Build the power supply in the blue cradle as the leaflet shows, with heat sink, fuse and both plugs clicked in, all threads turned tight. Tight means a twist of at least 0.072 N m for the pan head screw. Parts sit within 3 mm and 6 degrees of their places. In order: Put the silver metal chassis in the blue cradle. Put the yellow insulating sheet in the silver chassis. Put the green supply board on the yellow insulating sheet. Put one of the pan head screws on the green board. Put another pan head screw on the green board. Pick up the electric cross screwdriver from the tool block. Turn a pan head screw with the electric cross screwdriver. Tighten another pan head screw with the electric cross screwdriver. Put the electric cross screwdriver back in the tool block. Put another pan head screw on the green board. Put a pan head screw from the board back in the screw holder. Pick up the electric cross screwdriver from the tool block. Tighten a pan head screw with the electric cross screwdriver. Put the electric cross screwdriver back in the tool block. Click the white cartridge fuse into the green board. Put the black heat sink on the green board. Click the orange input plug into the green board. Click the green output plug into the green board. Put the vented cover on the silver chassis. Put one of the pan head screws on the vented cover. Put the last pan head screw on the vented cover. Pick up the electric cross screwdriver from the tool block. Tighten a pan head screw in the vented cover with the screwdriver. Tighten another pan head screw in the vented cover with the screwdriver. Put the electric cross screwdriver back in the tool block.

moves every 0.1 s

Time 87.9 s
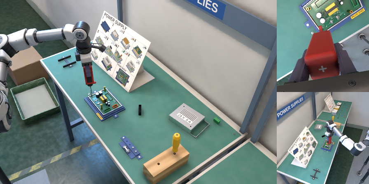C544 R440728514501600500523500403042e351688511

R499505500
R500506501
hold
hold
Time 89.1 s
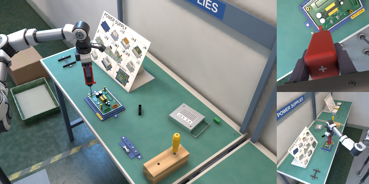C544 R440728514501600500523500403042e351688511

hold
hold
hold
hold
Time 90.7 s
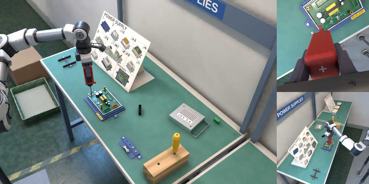C544 R440728514501600500526499403042e351688510

R500491500500503500500
R500491500
hold
hold
hold
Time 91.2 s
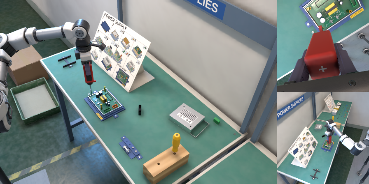C544 R440726514501600500523500403042e351687510

R500499499501501501500
R501498499
R502499500
hold
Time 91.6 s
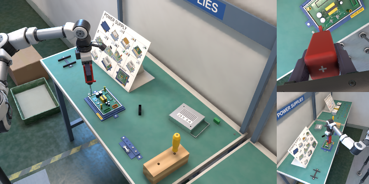C544 R441725514500600501522501402042e352686510

R501501500
R500501500
hold
R498499501
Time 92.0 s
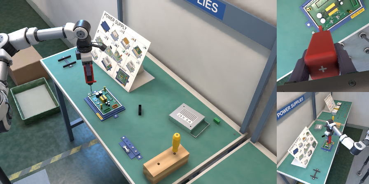C544 R441726514500600501522501402042e352686510

R498499501
R498499501
R498499499
R498499498
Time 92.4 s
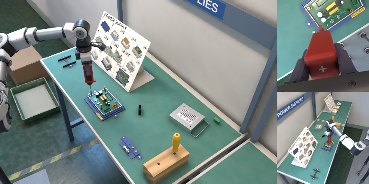C544 R440726514500600501522501402042e351687510

R499499498
R500499498
R501500498
R502499499
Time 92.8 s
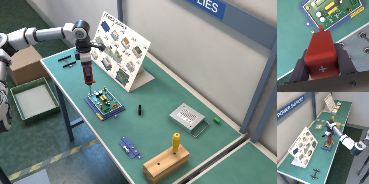C544 R440726514500600501522501402042e351687510

R502499500
R502499501
R501500502
R499499502
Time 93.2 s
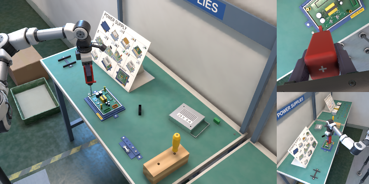C544 R441726514500600501522501402042e352687510

R498499501
R498499499
R500500499
hold
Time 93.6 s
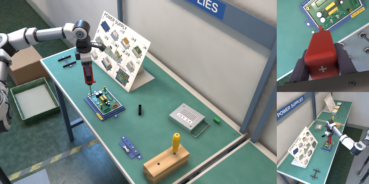C544 R440727514500600501522501402042e351687510

R500503500
R500506500
R500505500
R500502500
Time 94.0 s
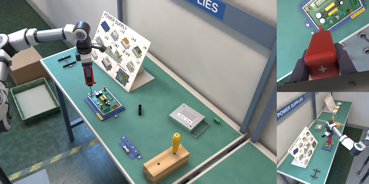C544 R440728514500600500522500402042e351688511

R500502500
R500503500
hold
hold
R500504501
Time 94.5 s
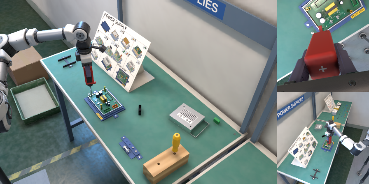C544 R440728514500600501522500402042e351688511

hold
hold
hold
hold
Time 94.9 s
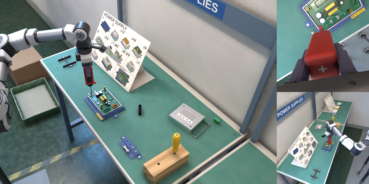C544 R440728514500600500522500402042e352688511

hold
hold
hold
hold
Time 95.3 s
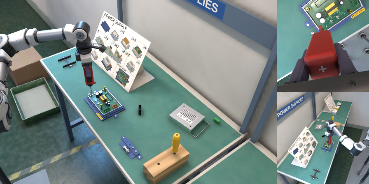C544 R440728514501600500522500402042e351688511

R500505500
R500506500
hold
hold
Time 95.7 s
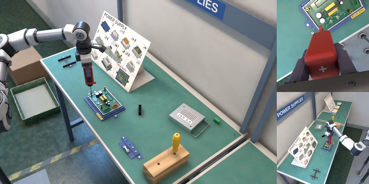C544 R440728514501600501522501402042e351688511

R500507501
hold
hold
hold
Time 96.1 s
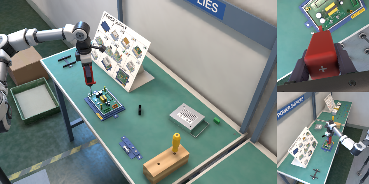C544 R440728514501600500522500402042e351688511

hold
hold
hold
hold
